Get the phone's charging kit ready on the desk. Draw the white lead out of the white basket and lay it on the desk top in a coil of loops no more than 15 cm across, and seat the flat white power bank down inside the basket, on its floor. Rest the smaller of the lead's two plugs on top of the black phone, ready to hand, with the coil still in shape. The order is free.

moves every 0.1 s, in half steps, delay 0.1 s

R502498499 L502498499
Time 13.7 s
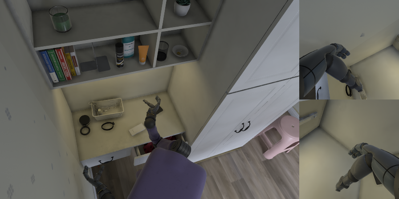C556 R527806455456509589589519542083t517489604i526592607m507592607e547868400 L442819339502502600598478499083t517511604i526408607m507408607e478873250

R502496499
R500494498502500500500
R500490500506502499500
R499484504509504498500
R499478506511504498500e493496502
R496472507515506499500e490496500
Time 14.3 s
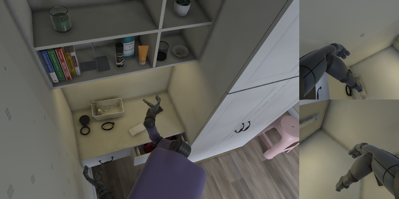C556 R526803456458506590590516541083t517489604i526592607m507592607e547868401 L442819339502502600598478499083t517511604i526408607m507408607e478873250

R494468507517508498500e493496502
R494462507521508497500e496494507
R492458506526508496500e494494507
R486452505529508493500e492494508
R481448503531508491500e492492508
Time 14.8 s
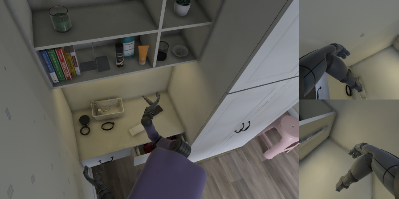C556 R524794459464489593593506537083t517489604i526592607m507592607e545866402 L442819339502502600598478499083t517511604i526408607m507408607e478873250

R477444501533506490500e494490509
R470440497538506487500e493490511
R463438493541506483500e491490512
R453438489542504481500e491488512
R445438482543500477500e491486512
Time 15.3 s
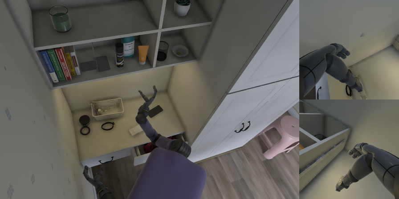C556 R515778459466463587594482529083t517489604i526592607m507592607e542863405 L442819339502502600598478499083t517511604i526408607m507408607e478873250

R433442478544498474500e493486513
R424448475544498470500e490484514
R410456472544496463500e490484514
R398466469543494459500e490484514
R391478467542492455500e490482516
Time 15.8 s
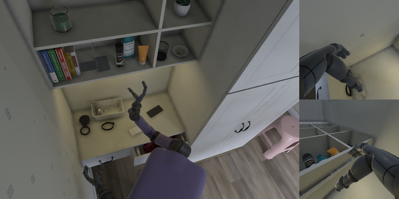C556 R493765452450444566583447518083t517489604i526592607m507592607e540859409 L442819339502502600598478499083t517511604i526408607m507408607e478873250

R384490468539488450500e490482516
R380504469536486447500e490480514
R382512469534484446500e488478514
R389520467527482447500e486478515
R399524467521482448500e485476513
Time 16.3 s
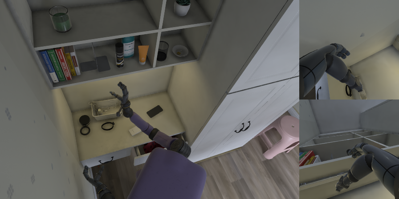C556 R461766443420457541548412502083t517489604i526592607m507592607e536854412 L442819339502502600598478499083t517511604i526408607m507408607e478873250

R407526469517480447500e483474512
R416530473513482448500
R427536480507486448500e481474510
R435538488501490447500e479472509
R443544498495494445500e479470509
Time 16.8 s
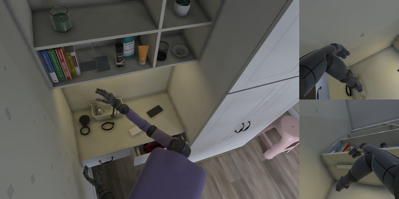C556 R436776437403497523502400495083t517489604i526592607m507592607e531847415 L442819339502502600598478499083t517511604i526408607m507408607e478873250

R453548509491500446500e481470510
R463550518488506448500e482470508
R475550527486512449500e482472506
R486548532483516453500e482470506
R495546536480522456500e484470506
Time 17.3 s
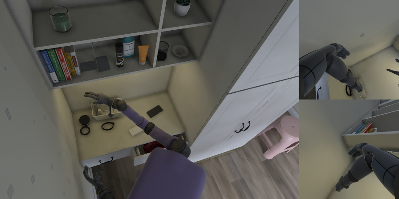C556 R426792441414545524455411506083t517489604i526592607m507592607e527840417 L442819339502502600598478499083t517511604i526408607m507408607e478873250

R505544540477526457500e485472504
R514538543477530461500e483472504
R523532541478534466500e485472503
R531528541479536468500e487472503
R536522538480536472500e487474503
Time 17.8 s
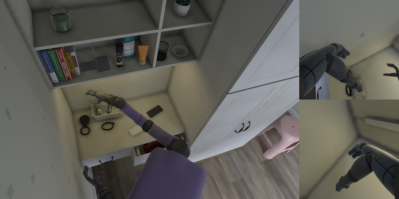C556 R429804453444577530433436538083t517489604i526592607m507592607e523833418 L442819339502502600598478499083t517511604i526408607m507408607e478873250

R539518534479538476500e487476501
R542512531480540481500e489476502
R545508527483540484500
R545506525485538484500
R543502519485536486500
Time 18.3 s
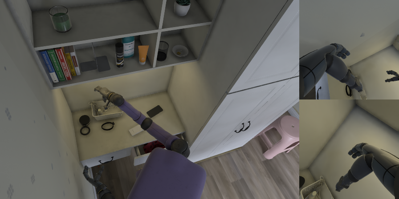C556 R440809462471591530442459570083t517489604i526592607m507592607e521827419 L442819339502502600598478499083t517511604i526408607m507408607e478873250

R542498514486534490500
R540498512489532493500
R537496509491528494500
R534496506493524494500
R528494505495522495500
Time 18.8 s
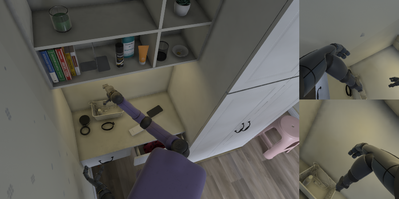C556 R451809466487596526463471588083t517489604i526592607m507592607e519823419 L442819339502502600598478499083t517511604i526408607m507408607e478873250

R524496504495520497500
R518494500496516499500
R515496499496510499500
R509496498499506498500
hold
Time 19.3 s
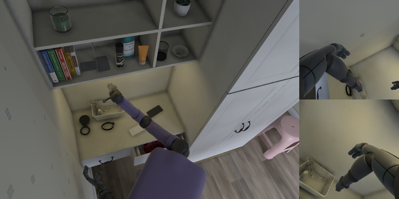C556 R456809467493597523476476594083t517489604i526592607m507592607e519821419 L442819339502502600598478499083t517511604i526408607m507408607e478873250

hold
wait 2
R505496497
R505494495
hold
hold
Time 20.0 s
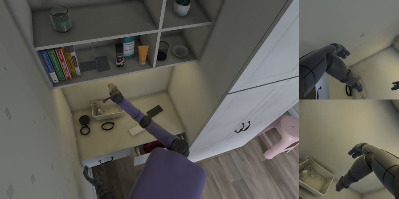C556 R456809467494597524476476594083t517489604i526592607m507592607e519821419 L442819339502502600598478499083t517511604i526408607m507408607e478873250

hold
R502500499 L500500498e505504505
R500510498e496512499 L500510498e517520516
R500522498e491528496 L500522498e522536526
R500534498e487542495 L502532500e521548530
R500542498e486550497 L500540500e522552528
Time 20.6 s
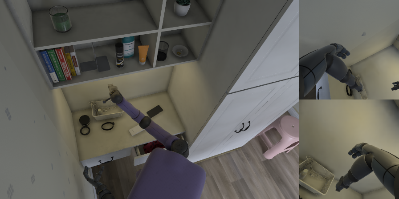C556 R456813467494597524476476594083t517489604i526592607m507592607e517827418 L442823339502502600598478499083t517511604i526408607m507408607e483880254

R500550498e488556497 L500550498e528556521
R500550498500500500500e490558498 L502552499e527554517
R502544499e490552500 L502544499e517550516
R502540499e488548499 L500540498e510546517
R501536496e487546501 L502536499e506544518
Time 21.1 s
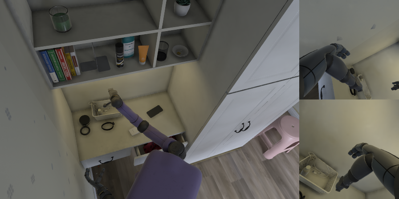C556 R456826467494597523476476594083t517489604i526592607m507592607e515842418 L441836339502502600598478499083t517511604i526408607m507408607e489894259

R501538496e487546501 L502538499e506544518
R500540498e489548502 L500540498e506546516
R500538498e487548501 L499542498500500498500e503546515
R502536499e487548503 L496546499499500498500e497546512
R503540497e487552501 L493554502499500498500e497546505
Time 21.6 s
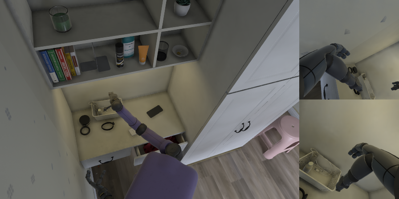C556 R456837467494597523476476594083t517489604i526592607m507592607e512856419 L441848339502502600597477499083t517511604i526408607m507408607e490907263

R503542497e487552501 L491558504499500496500e498546501
R500540498e487548503 L491556504497500495500e495544503
R502534499e487546503 L493550502e493542504
R503534497e485546503 L493550502499500498500e493544502
R503536497e485548503 L491554504499500496500e493544502
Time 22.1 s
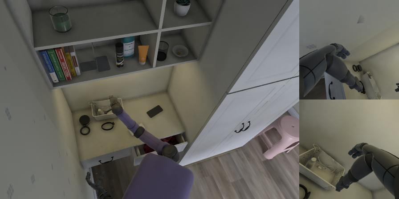C556 R456849467494597523476476594083t517489604i526592607m507592607e509870419 L438863340502504600597474499083t517511604i526408607m507408607e490919263

R503538497e484550500 L491558504497500495500e495544503
R503534497e482548500 L491554504497500495500e493544504
R503524497e479540501 L493542502e487542509
R503512497e481526502 L496524501e485532511
Re488512497
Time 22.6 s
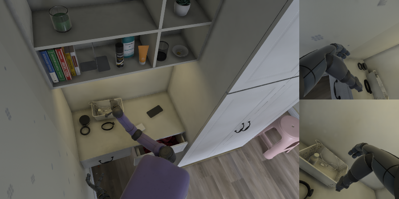C556 R456858467494597523476476594083t517489604i526592607m507592607e505881420 L436877342502506600596471500083t517511604i526408607m507408607e487930265

R505494497 L503500497
hold
hold
hold
R486514513496500499500
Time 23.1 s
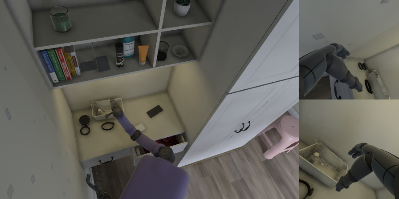C556 R456858467494597523476476594083t517489604i526592607m507592607e504881420 L436878342502506600596471500083t517511604i526408607m507408607e488930265

R471528528490500498500
R455544542486500497500
R444552550484500496500
R444558552482498498500
R448558551482498498500
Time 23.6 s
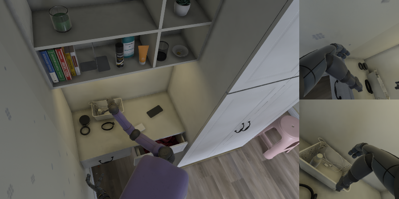C556 R446869476498599512476488596083t517489604i526592607m507592607e501875419 L436878342502506600596471500083t517511604i526408607m507408607e488930264

R459560541486500497500
R472564530488500497500
R483566519492500500500
R493566513494500501500
R498566508494500499500
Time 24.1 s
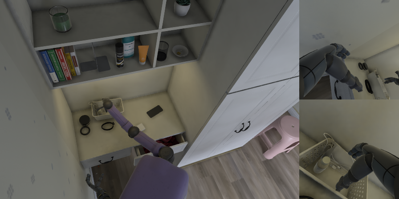C556 R437886485500600500475500597083t517489604i526592607m507592607e500869420 L436878342502506600596471500083t517511604i526408607m507408607e488930264

R501566506494500499500
R501552504496500499500
R502542500496500499500
R502536500t501511504
Rt501517507 L500498502
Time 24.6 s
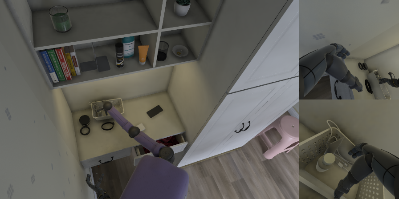C556 R436898486500600494475506597083t516475598i526592607m507592607e500868421 L436878341502506600596471500083t517511604i526408607m507408607e488930264

Rt502521509
Rt502523509
Rt503526510
Rt502527510i500497500m500497500
R503512505508500500500t502528509i500488500m500488500
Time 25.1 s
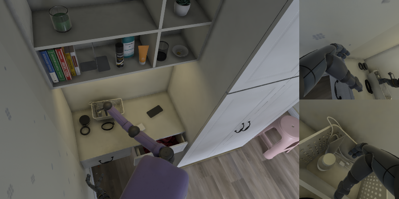C556 R436898486501600492475508597083t516476598i526592607m507592607e500867421 L436878341502506600596471500083t517511604i526408607m507408607e488930265

R505506505t501525508i500488500m500488500
R504498507511500498500t501523507i500488500m500488500
R504492507513500499500i500495500m500495500
R505492505512500501500t501519504i500495500m500495500
R505492503t500516504m500499500
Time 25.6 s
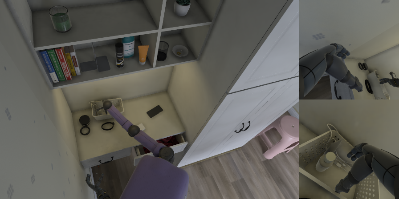C556 R437895487502600495475505597070t516492604i526578607m507578607e500867421 L435878342502506600596471500083t517511604i526408607m507408607e487930265

R504484501508500502500t501517502i500490499m500494500
Rt500501500i500499500m500499500
Rt500500499
Rt500498499
Rt500499500i500499500m500500499
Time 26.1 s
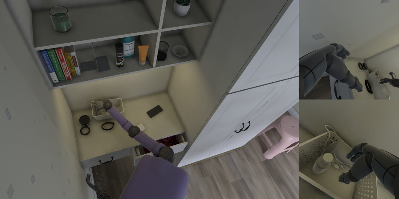C556 R437894488501600499476502597055t517504606i526574607m507574607e500868421 L436878342502506600596471500083t517511604i526408607m507408607e488930265

Rt500501500i500501500m500501500
hold
R503504497i500501500m500501500
R503514495498500500500
R501526494
R501534494496498501500
R501530494
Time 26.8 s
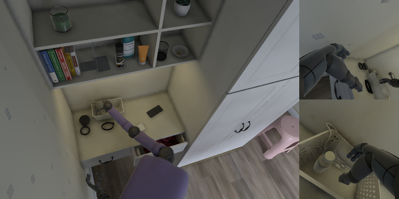C556 R437898487501600498475503597054t517505606i526575606m507575606e501871421 L436878342502506600596471500083t517511604i526408607m507408607e488930265

R503518497
R503508497
R503502497
hold
hold
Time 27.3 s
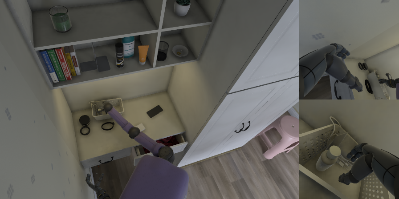C556 R437902487501600496475504597054t517505606i526575606m507575606e501872420 L436878342502506600596471500083t517511604i526408607m507408607e488930265

R501506496
R499516496498500500500
R499528498
R499532498500502500500
R500530498
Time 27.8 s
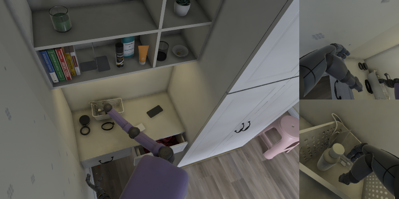C556 R436907487501600495475505597054t517505606i526575606m507575606e501872420 L436878342502506600596471500083t517511604i526408607m507408607e488930265

R501518496
hold
R503500497
R503496497
hold
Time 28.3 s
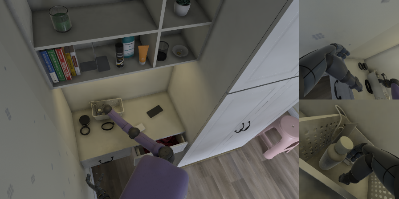C556 R436911487501600495476505597054t517505606i526575606m507575606e501873420 L436878342502506600596471500083t517511604i526408607m507408607e488930265

hold
R503500495
R503502495
R501504494
R501506494
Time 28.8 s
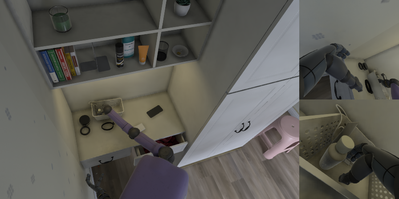C556 R435912487501600496476505597054t517505606i526575606m507575606e501873420 L436878342502506600596471500083t517511604i526408607m507408607e488930265

R503508495
R503510497
R503508497
R503508497
R505508497
